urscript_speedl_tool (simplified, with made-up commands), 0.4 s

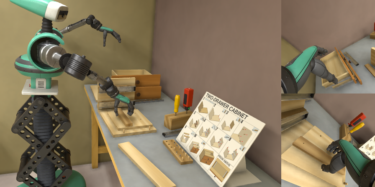R -73 578 1454, 3 100 1, 93 -3 38, 57, tips 15 11 124, 21 83 126, 4 83 125, -13 83 122, -27 85 109. L -196 233 1951, 29 95 -9, -92 26 -28, 96, tips 15 12 123, 21 -106 124, 4 -106 125, -13 -107 122, -28 -104 102. Base. Camera 646, 2 30 95, 100 -5 0

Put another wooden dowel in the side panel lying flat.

right: speedl(in_tool([-0.077, 0.028, -0.103, -0.04, -0.20, -0.45]), a=5)
right: rq_move(105)
right: set_thumb([0.000, 0.000, 0.000])
right: set_index([0.000, 0.000, 0.000])
right: set_middle([0.000, 0.000, 0.000])
right: set_ring([0.000, 0.000, 0.000])
right: set_little([0.000, 0.000, 0.000])
left: speedl(in_tool([0.000, 0.000, 0.000, 0.00, 0.00, 0.00]), a=5)
left: rq_move(0)
left: set_thumb([0.000, 0.000, 0.000])
left: set_index([0.000, 0.000, 0.000])
left: set_middle([0.000, 0.000, 0.000])
left: set_ring([0.000, 0.000, 0.000])
left: set_little([0.000, 0.000, 0.000])
set_base([0.000, 0.000, 0.000])
